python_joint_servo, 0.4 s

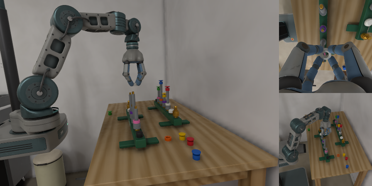R joints 56 -79 19 75 -3 86 75, 525 25 1083, 0 0 -100, 66 -75 0, 25, tips 0 -21 157, 22 0 157, 0 23 157, -22 0 157. Torso joints 581. Base. Camera 369 -731 1150, 23 96 -16, 97 -24 -6
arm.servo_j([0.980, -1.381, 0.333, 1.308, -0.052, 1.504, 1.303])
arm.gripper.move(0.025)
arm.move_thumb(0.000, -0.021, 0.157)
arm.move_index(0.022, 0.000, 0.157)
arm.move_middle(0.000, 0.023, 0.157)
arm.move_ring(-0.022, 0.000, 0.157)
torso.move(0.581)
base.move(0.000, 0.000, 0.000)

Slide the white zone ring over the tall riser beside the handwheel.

arm.servo_j([0.756, -1.338, 0.365, 1.236, -0.108, 1.545, 1.565])
arm.gripper.move(0.011)
arm.move_thumb(0.000, -0.013, 0.154)
arm.move_index(0.011, 0.000, 0.152)
arm.move_middle(0.000, 0.010, 0.152)
arm.move_ring(-0.010, 0.000, 0.152)
